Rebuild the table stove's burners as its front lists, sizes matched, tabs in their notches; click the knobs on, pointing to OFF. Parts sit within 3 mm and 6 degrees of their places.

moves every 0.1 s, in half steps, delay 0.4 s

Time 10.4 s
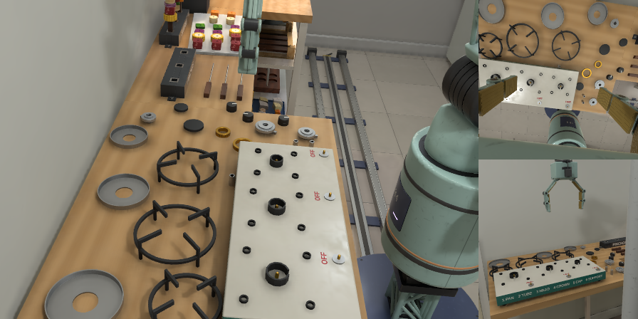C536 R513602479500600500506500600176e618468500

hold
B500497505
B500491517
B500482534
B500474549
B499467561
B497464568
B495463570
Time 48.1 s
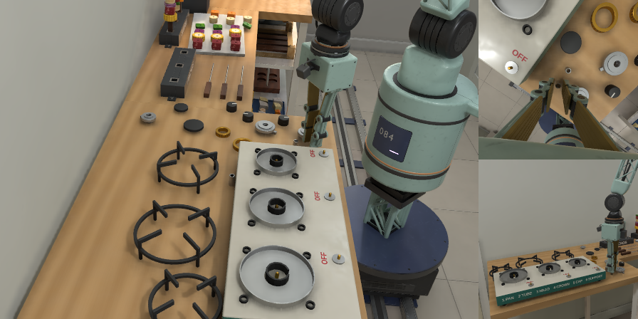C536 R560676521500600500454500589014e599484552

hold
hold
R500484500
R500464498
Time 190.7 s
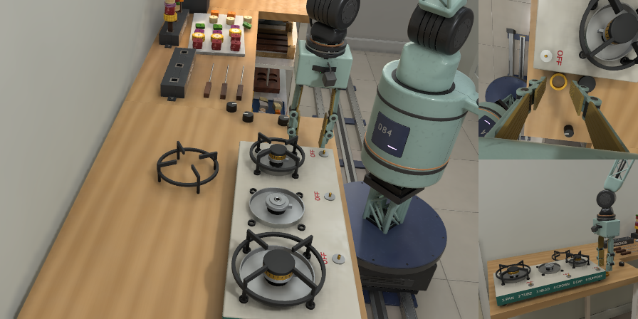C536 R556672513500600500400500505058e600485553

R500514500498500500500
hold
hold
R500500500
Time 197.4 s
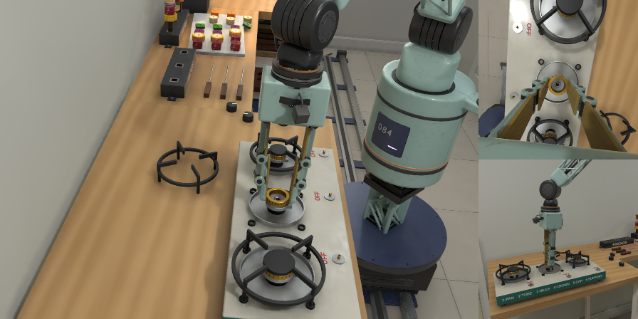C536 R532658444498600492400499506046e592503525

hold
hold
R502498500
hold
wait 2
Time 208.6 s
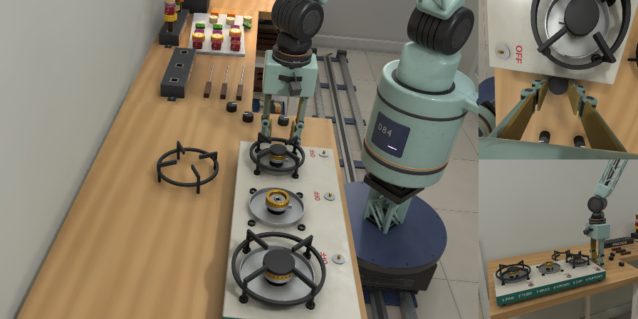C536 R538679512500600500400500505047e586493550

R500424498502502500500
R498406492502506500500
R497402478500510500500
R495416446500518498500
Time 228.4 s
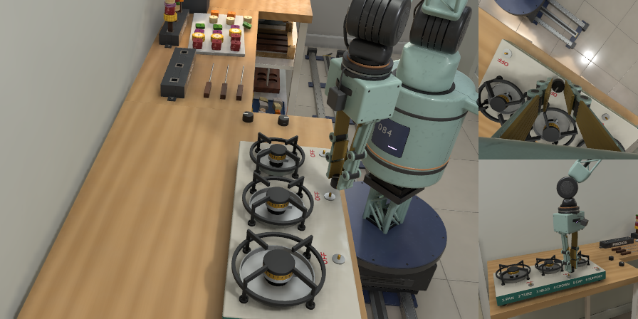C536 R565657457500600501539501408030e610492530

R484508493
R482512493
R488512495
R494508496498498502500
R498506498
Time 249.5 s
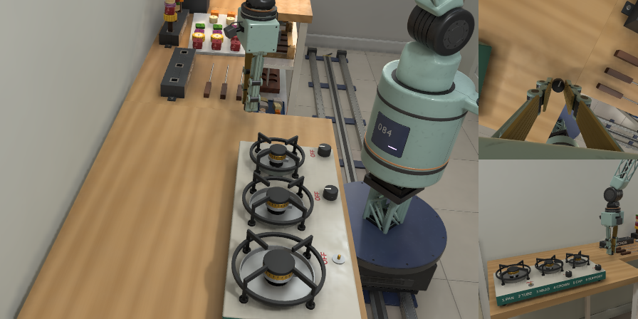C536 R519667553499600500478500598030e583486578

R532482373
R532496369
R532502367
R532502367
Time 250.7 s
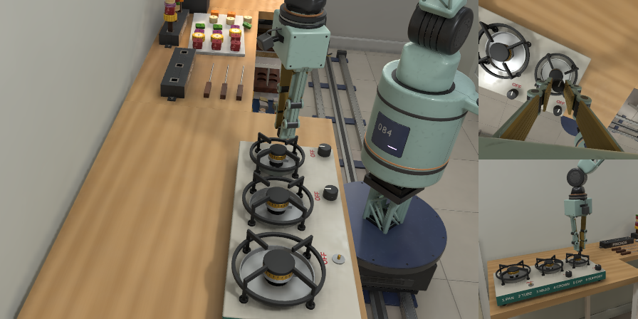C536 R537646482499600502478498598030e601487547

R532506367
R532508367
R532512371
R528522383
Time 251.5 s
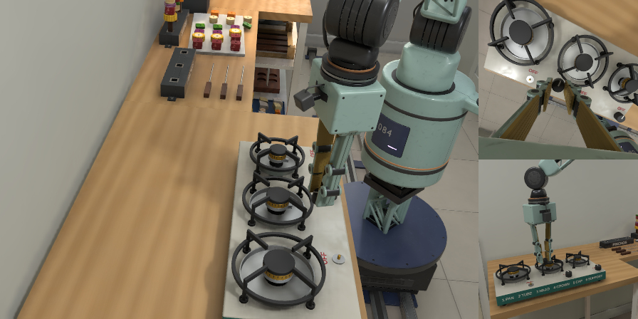C536 R551647428500600502477498597030e603505515

R503528488
R500516498
hold
R500502500
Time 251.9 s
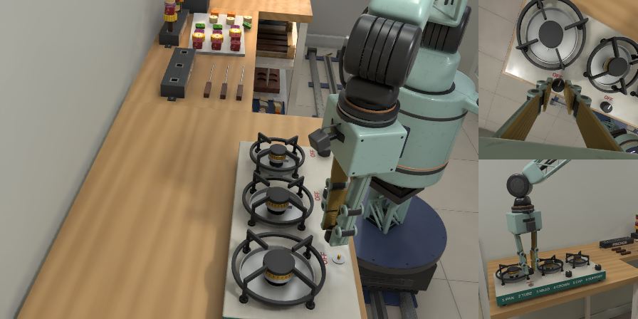C536 R555654411500600502477498597030e604515503

hold
hold
hold
R510502502500504500500
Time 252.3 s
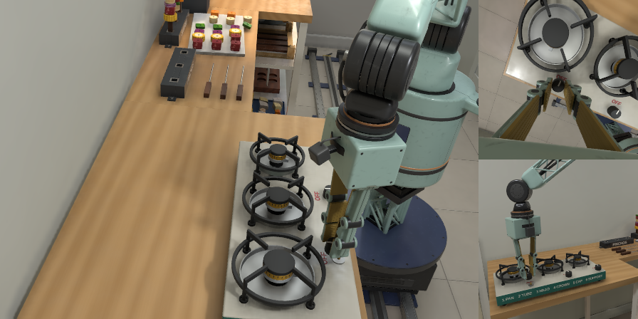C536 R555658410500600500477500597030e603516502

R518506505500506500500
R520510505500506500500
R514512503
R508512502
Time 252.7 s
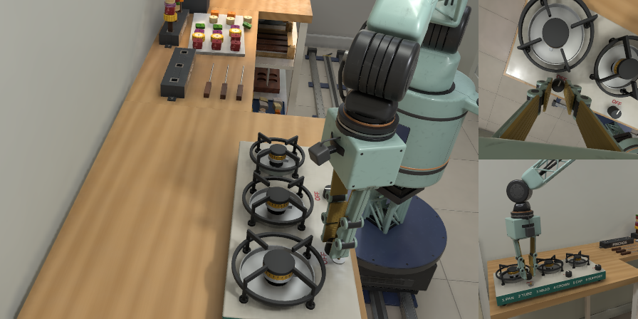C536 R555658410500600500477500597030e603516502

R502508500
R500508500
R500510500
R500514500
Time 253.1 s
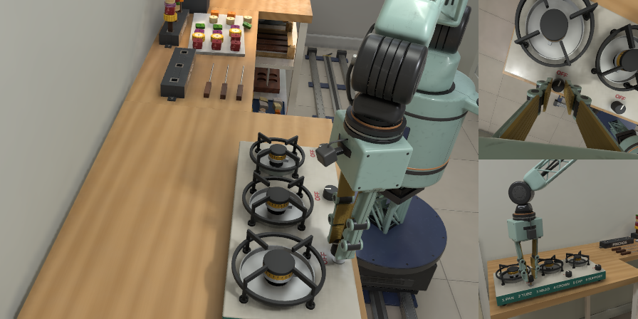C536 R559660411500600500480500598030e605515502

R500514500
R500510500
hold
hold
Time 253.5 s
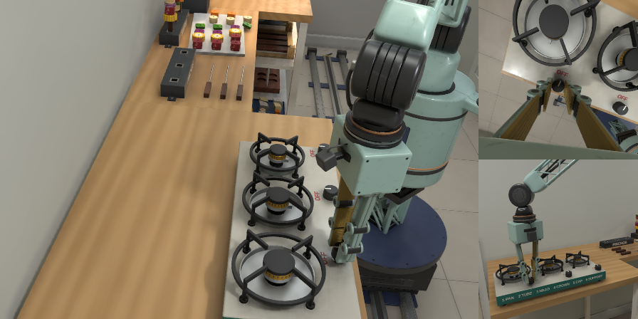C536 R559662411500600500480500598030e604516501

R500508500
R500512500
R500520500
R500524500
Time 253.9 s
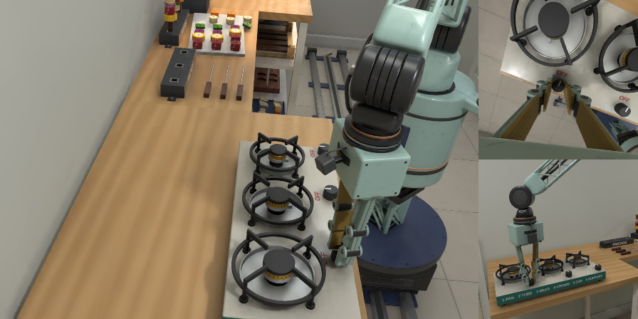C536 R559663411500600500480500598030e604516501

R500526500
hold
hold
R500530500
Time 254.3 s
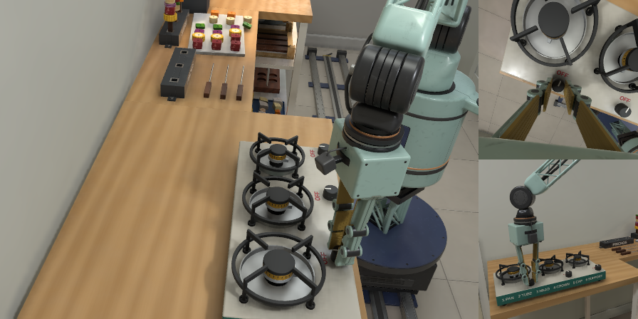C536 R559663411500600499480501598030e604516501

R500536500
hold
R500536500
hold
hold
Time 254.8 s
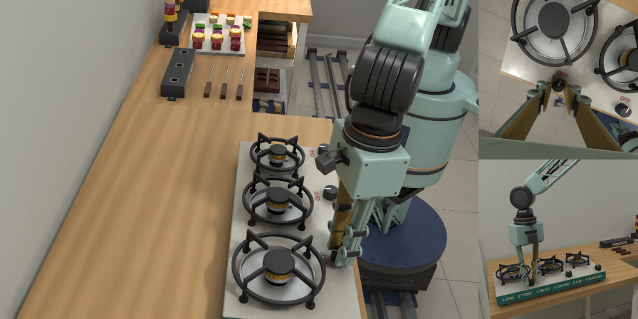C536 R559663411500600499480501598030e604517501

R500542500
R500546500
R500548500
hold
hold
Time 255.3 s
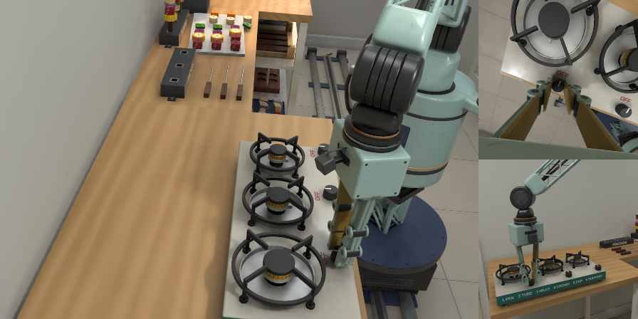C536 R559664411500600499480501598030e604517501

hold
R500520500
R500514500
R500504500
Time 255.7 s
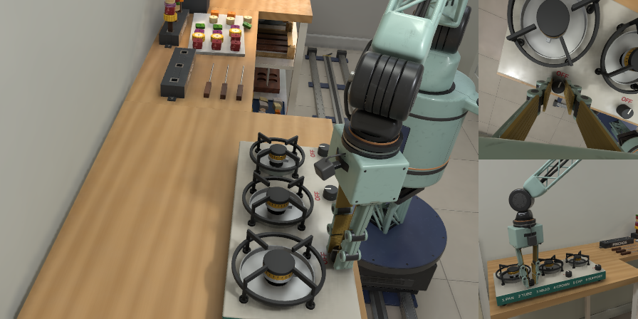C536 R559666411500600501481499598030e604518499

R500498500500498500490
R500496500
hold
hold
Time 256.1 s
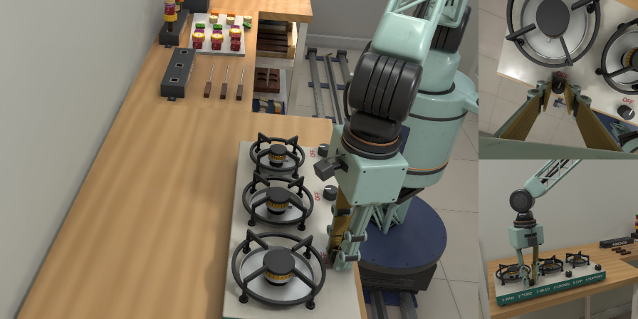C536 R559666411500600500481500598029e604518499

hold
hold
R500500500500500500500
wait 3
R500500500500500500512
hold
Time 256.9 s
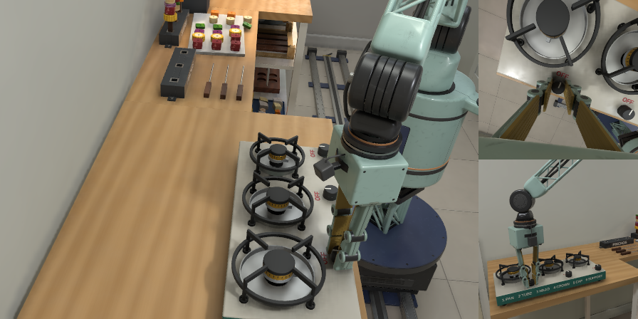C536 R559666411500600500481500598029e604518500

hold
hold
hold
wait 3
R500482500500498500500
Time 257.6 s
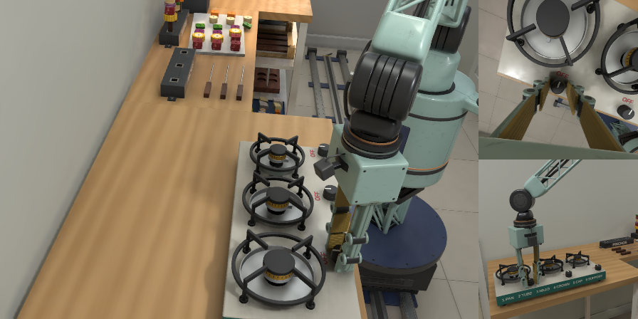C536 R559666411500600500481500598042e604518500

R500458500
R500430500
R500414498500500500540
R500404500500500500540
R500400500502500500540
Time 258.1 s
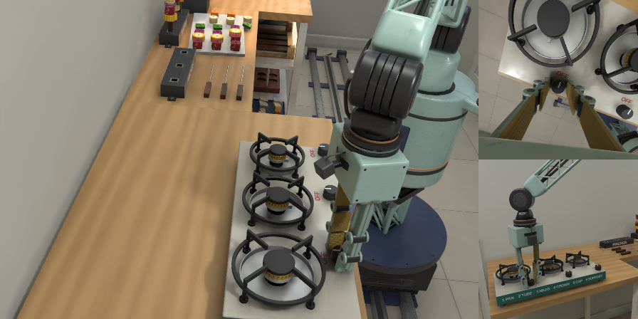C536 R559664411500600500480500598042e604517500

R500412500502500498540
R500430500502500498540
R500452500502500500534
R500470500
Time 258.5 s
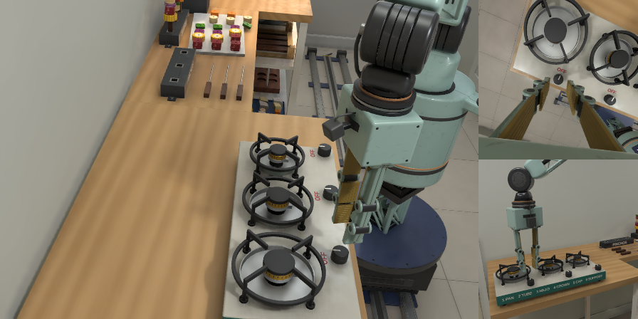C536 R559645411499600499480501598046e607510506

R500488500
R500498500
hold
hold
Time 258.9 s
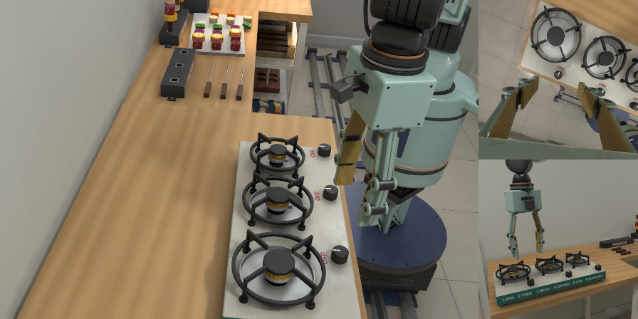C536 R559631411500600500480500598100e609506510

hold
hold
R500512500500500500460
R498528500500500500460
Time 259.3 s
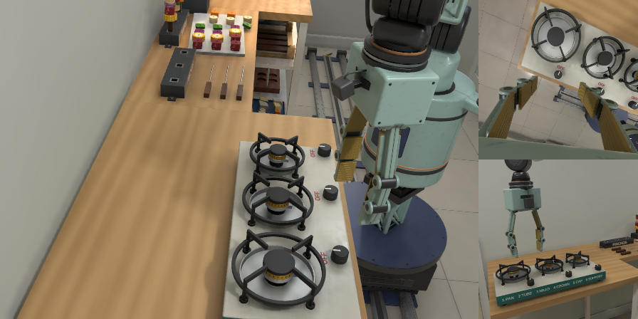C536 R559630411500600500480500598100e609506510

R498546500500500500460
R500556500498500500460
R500568500498500500460
R500574500500500500470
R500566500
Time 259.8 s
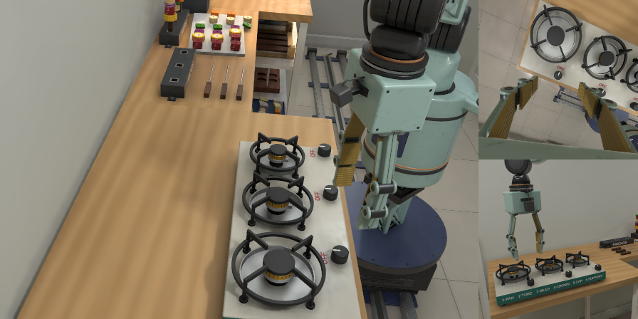C536 R559634411500600501480499598092e609507509

R502552500
R500536500
R500524500
hold
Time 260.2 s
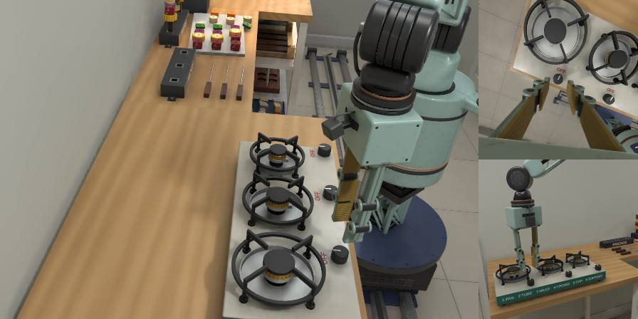C536 R559649411500600501480499598041e607511506

R500502500
hold
hold
R500512500
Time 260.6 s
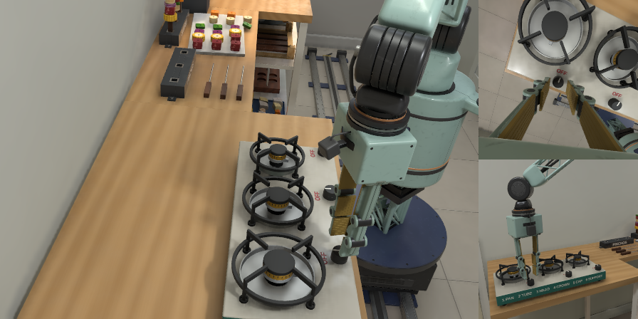C536 R559656411500600500480500598041e605514503

R500524500
R500532500
R500530500
R500522500
R500514500
hold
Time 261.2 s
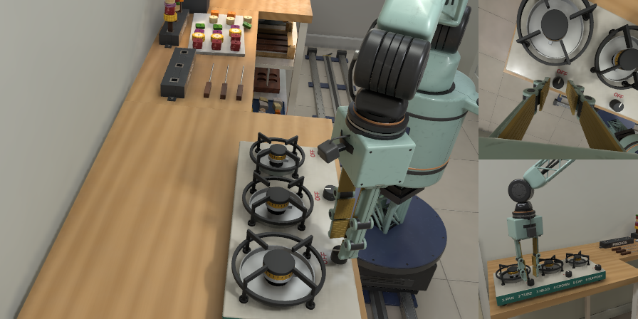C536 R559658411500600500480500598041e605515502

hold
hold
R500500498500500500480
hold
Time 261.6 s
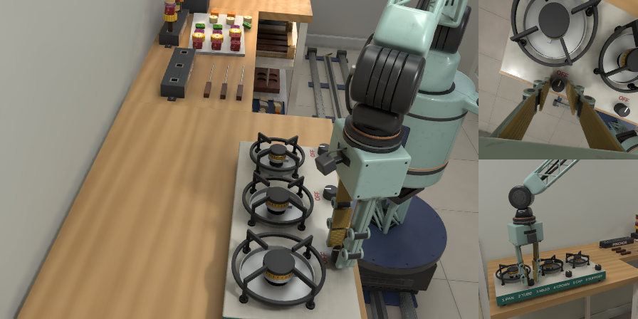C536 R559663411500600500480500598041e604517500

R500500500
hold
hold
hold
hold
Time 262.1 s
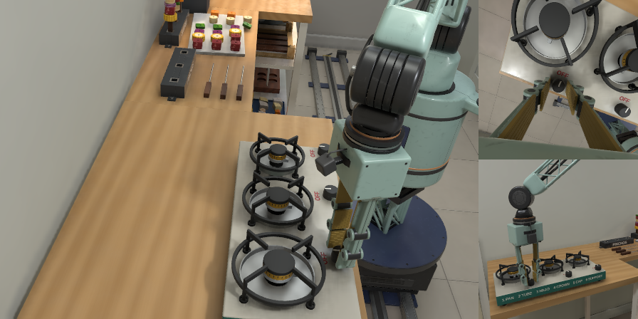C536 R559663411500600500480500598035e604517500

hold
R500498500
R500496500
R500492500
R500490500
R500490500
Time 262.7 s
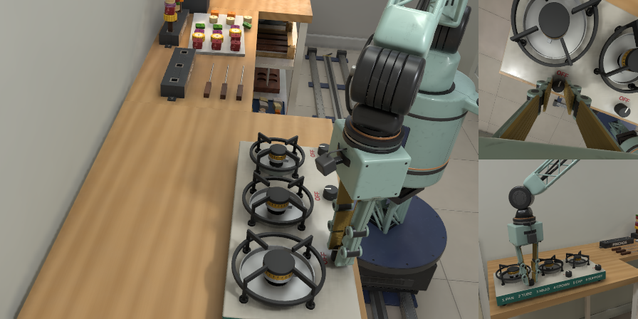C536 R559663411500600500480500598030e604517500

R500490500
R500492500
hold
hold
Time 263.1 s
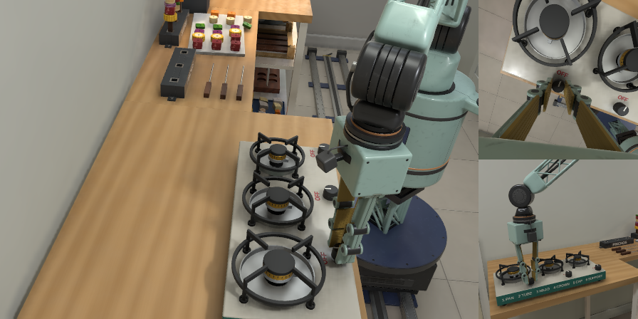C536 R559662411500600500480500598030e605516501

hold
hold
R500506500
R500512500
R500516500
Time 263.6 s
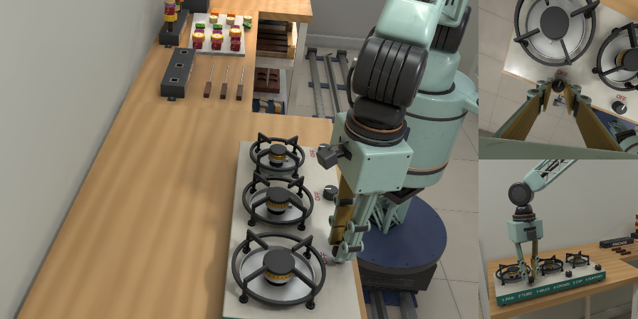C536 R559660411500600500480500598030e605516501

R500514500
R500510500498500500500
hold
hold
hold
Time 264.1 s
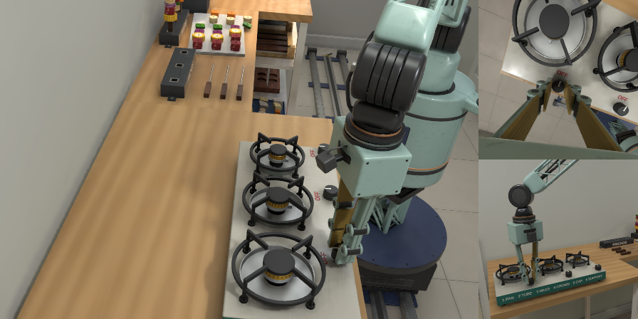C536 R559662411500600501480499598030e604517501

R500508500
R500514500
R500522500
R500528500
R500530500
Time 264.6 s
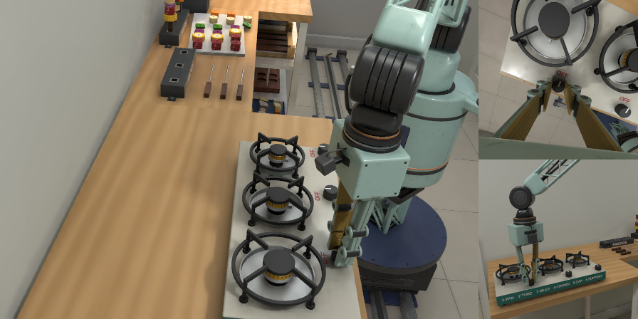C536 R559663411500600500480500598030e604517501

R500532500
R500532500
hold
hold
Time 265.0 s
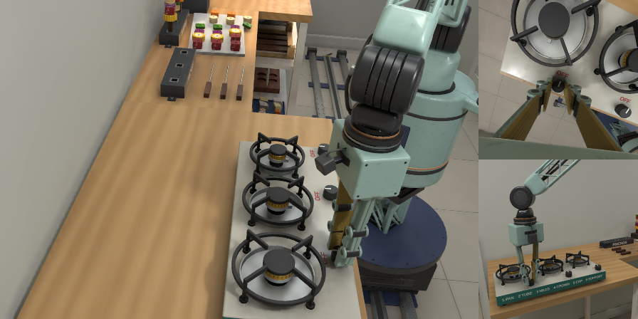C536 R559664411500600499480501598030e604517501

hold
R500520500
R502512500
R502506500
R500502500500500500510
R500500500500500500509
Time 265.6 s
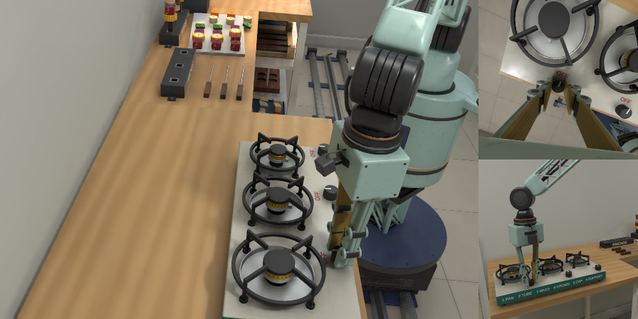C536 R559664411500600499480501598030e604517500

hold
hold
R500496500
R500482500
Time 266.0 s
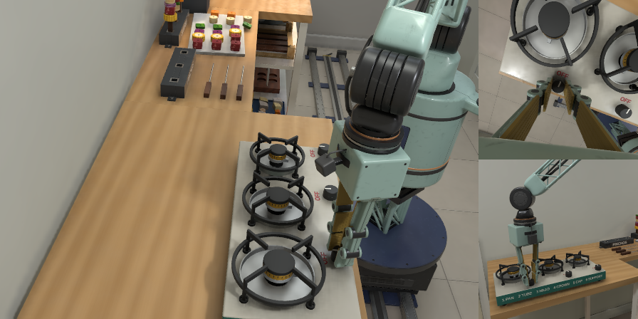C536 R559664411500600500480500598030e604517501

R500470500
R500476500
R500492498
hold
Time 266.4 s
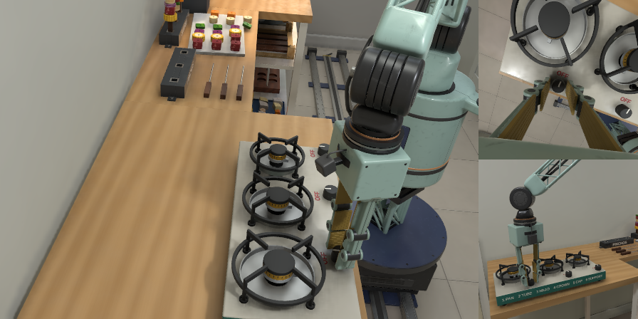C536 R559664411500600500480500598040e604517501

R500500500502500498474
hold
R500502500500500500500
hold
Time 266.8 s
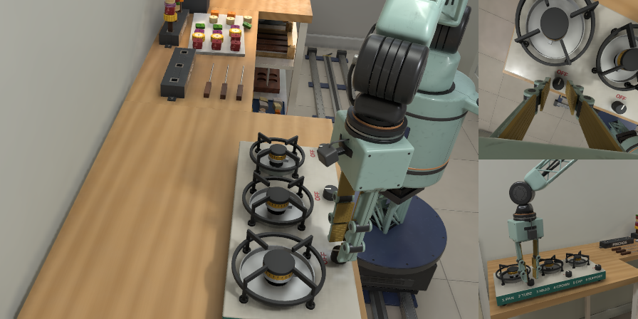C536 R559660411500600499480500598039e605515502

hold
R500508500
R500518500
R500524500
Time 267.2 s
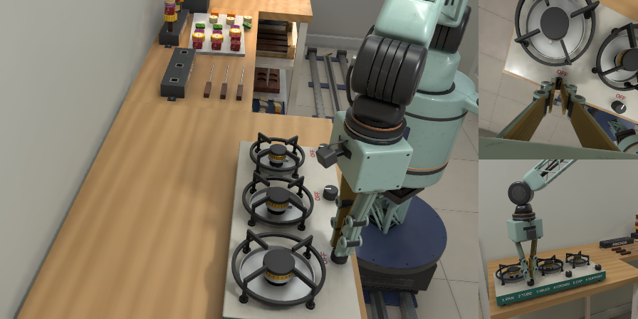C536 R559660411500600500480500598013e605515502

R500530500
R500538500
R500544500
hold
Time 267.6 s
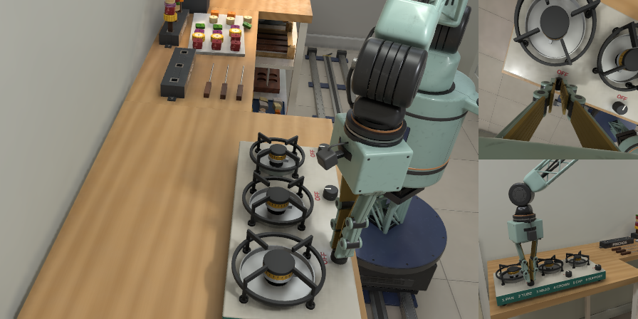C536 R559661411500600500480500598013e605516501

hold
R500530500
R500518500
R500506500
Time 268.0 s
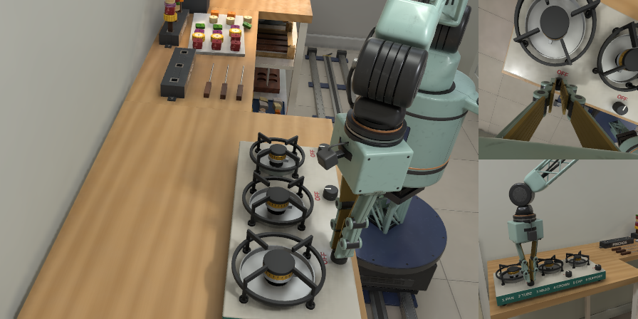C536 R559661411500600500480500598013e605516501

R500494500500500500526
R500492500
hold
hold
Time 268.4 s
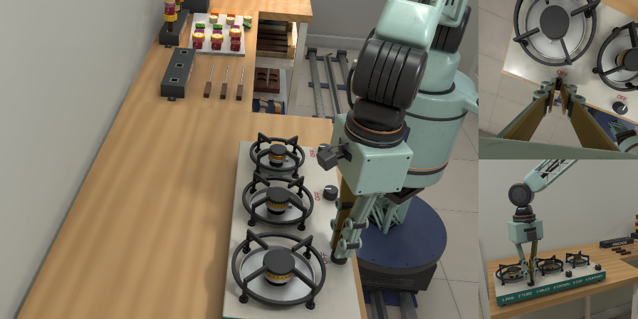C536 R559661411500600500480500598013e605516501

R500502500
R500512500
R500522500
R500520500
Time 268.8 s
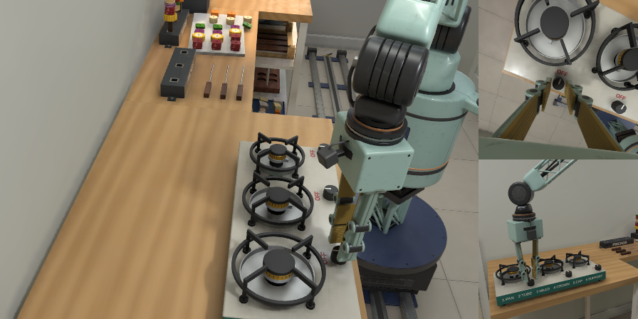C536 R559660411500600500480500598039e605515502

R500510500
hold
hold
R500500500498500500483
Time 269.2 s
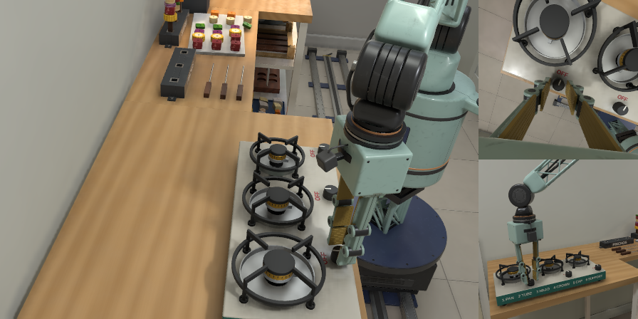C536 R559662411500600500480500598039e604516501

hold
R500500500500500500500
hold
hold
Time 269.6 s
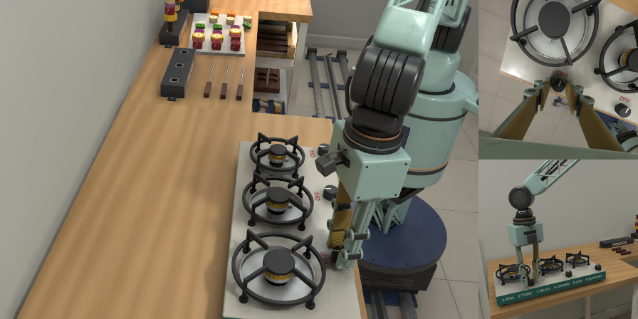C536 R559664411500600500480500598039e604517500

hold
hold
R500498498
R500496498
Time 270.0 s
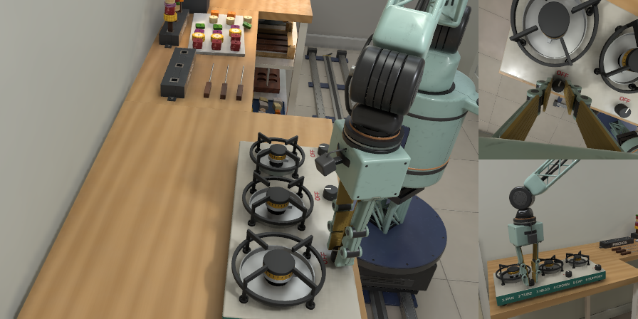C536 R559664411500600500480500598030e604517501

hold
hold
R500498498
R500500498500500500512
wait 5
R500484500
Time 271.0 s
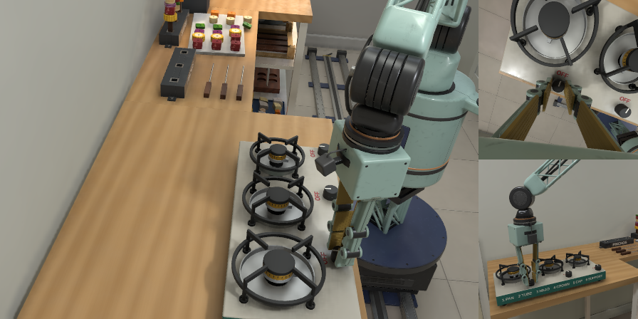C536 R559664411500600500480500598037e604517500

R500464500500500500540
R500436500500500500540
R500422502500500500540
R500410502500500500540
R500406500500500500540
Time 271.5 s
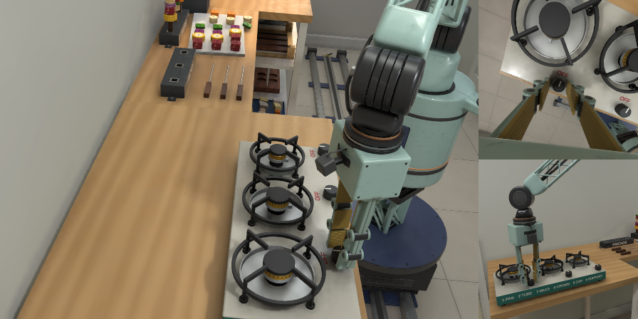C536 R559663411500600500480500598042e604516501

R500416498502500498527
R500434500
R500456500
R500472500
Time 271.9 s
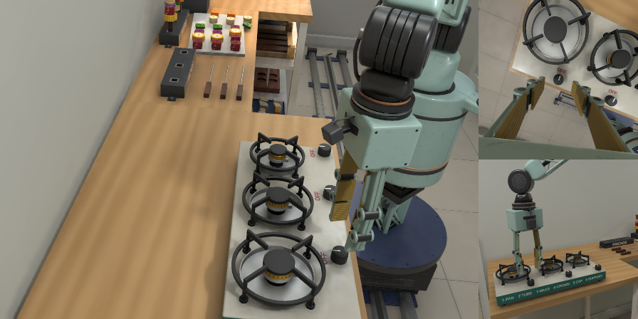C536 R559647411499600499480501598073e607510506

R500488500
R500498500
hold
R500500500
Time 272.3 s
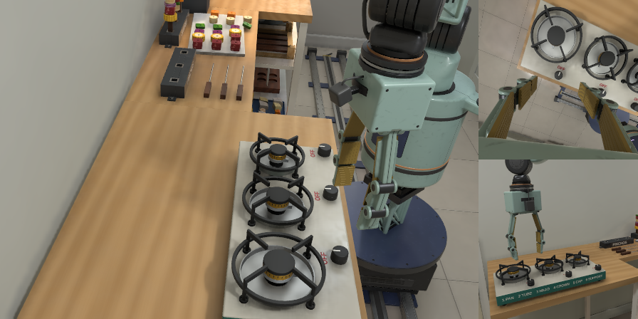C536 R559632411500600500480500598100e609506510

hold
hold
hold
hold
